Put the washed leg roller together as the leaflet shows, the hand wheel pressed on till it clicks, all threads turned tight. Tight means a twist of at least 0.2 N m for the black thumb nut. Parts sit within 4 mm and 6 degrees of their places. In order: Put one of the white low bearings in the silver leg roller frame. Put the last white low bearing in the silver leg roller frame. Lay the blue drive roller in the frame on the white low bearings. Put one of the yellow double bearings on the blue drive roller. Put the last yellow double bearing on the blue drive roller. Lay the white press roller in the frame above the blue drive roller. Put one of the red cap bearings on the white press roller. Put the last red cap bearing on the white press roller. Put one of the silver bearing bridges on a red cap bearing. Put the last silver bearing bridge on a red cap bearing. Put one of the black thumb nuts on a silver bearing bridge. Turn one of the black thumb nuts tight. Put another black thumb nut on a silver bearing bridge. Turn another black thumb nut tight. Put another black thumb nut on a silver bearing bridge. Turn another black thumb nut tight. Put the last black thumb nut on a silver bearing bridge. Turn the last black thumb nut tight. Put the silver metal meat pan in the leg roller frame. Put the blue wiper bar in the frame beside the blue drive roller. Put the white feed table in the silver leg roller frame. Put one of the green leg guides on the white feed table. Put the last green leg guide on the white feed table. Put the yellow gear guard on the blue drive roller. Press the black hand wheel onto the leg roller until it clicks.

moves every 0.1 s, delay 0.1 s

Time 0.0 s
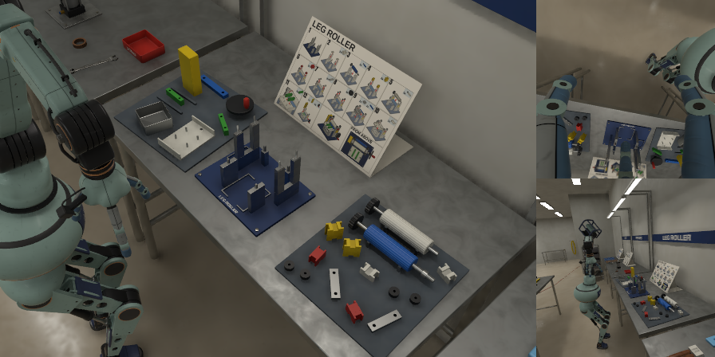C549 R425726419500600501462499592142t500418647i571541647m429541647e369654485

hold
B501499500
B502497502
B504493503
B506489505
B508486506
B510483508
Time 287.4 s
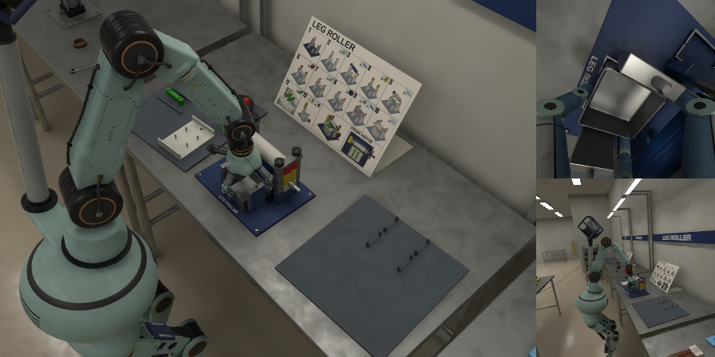C549 R486794500506599509577490563100t500441648i550528647m450528647e436661474

Rm517495500
Ri481496499
hold
R500500500500500500500
hold
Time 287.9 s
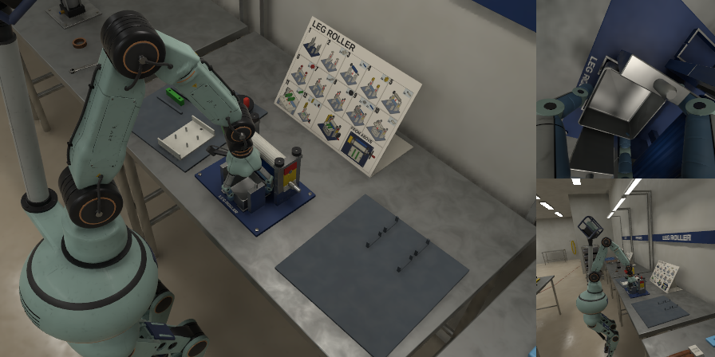C549 R486795500507599509577489563100t500441648i551528647m450528647e436661474

Rm518494499
hold
R500500500500500500500
hold
Rm517495500
hold
Ri481496499
Rm518494499
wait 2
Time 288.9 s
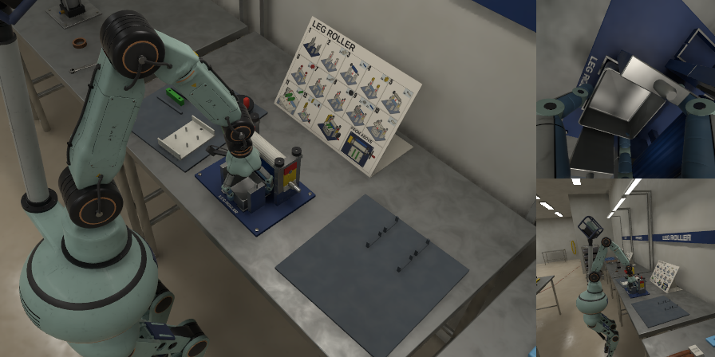C549 R486795500507599509577489563100t500441648i551528647m449528647e436661474

hold
Rt500502500i490498500m510497500
Rt500501500i499500500m501500500
Rt500498500i502501500m498501500
Rt500496500i503502500m497502500
Rt500492500i506504500m494504500
Rt500494499i505504500m495504500
Rt500497499m497503500
Ri501501500
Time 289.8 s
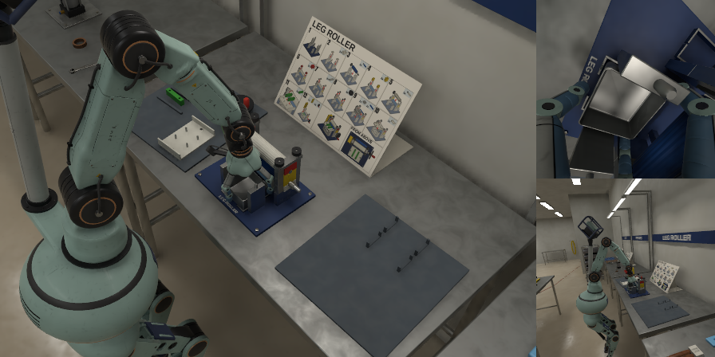C549 R486795500507599509577489563115t500434647i557532647m443532647e436661474

hold
hold
R500494500500500501500
R500482500
R500470499
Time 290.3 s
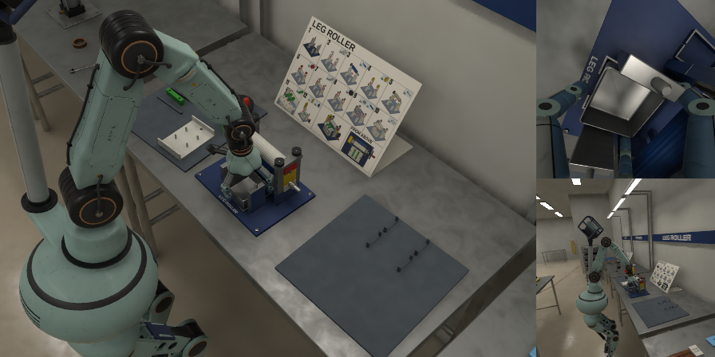C549 R487791500506599509577490563116t500434647i557533647m443533647e434659472

R500461499
R500456500
R500456500
R500456500
R500455500500499501500
